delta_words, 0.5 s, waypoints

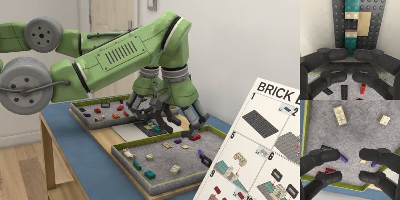R 81 323 753, 15 97 19, -79 -1 62, 24, tips 18 -20 131, 18 20 130, -18 20 130, -18 -20 131. L -11 388 1024, -7 99 14, -89 0 -45, 7, tips 18 12 130, 18 -11 131, -18 -11 131, -18 12 131. Base. Camera 425, 0 31 95, 100 -1 0

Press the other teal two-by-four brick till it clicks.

R right 1 down 1 open 1t500500499i500501500m500500500r500500500 L left 2 down 15 tipaway 0 close 7t500494500i500507500m500506500r500493500 B500500500
